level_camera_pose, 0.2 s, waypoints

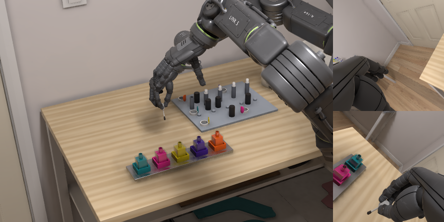R -47 847 1485, 0 100 0, -91 0 -42, 3, tips 13 31 105, 20 46 106, 6 48 106, -8 35 50, -18 34 46. L 7 581 1113, 0 100 0, 100 0 2, 81, tips 13 10 103, 18 -89 104, 3 -90 105, -11 -90 102, -24 -88 86. Base. Camera 993, -2 51 86, 100 4 0
R488712621500600500409500458003t500500500i500500500m500500500r500500500l500500500 L502645528500600500600500502081t500500500i500500500m500500500r500500500l500500500 B500500500

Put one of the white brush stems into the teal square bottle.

R481712604499600500409500458000t501507498i500496499m500495498
